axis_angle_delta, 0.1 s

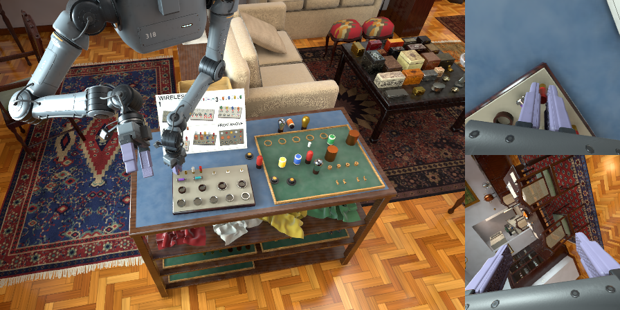R 525 -291 1356, 85 -22 -47, -37 38 -85, 94. L 189 -100 875, -1 0 -100, -38 92 0, 13. Base. Camera 1114 -352 2030, -57 34 -75, 50 86 0

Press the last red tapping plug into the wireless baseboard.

right position: 0.0 0.0 0.0
left position: 0.0 0.1 0.1; gripper: 2.8
base: 0.0 0.0 0.0
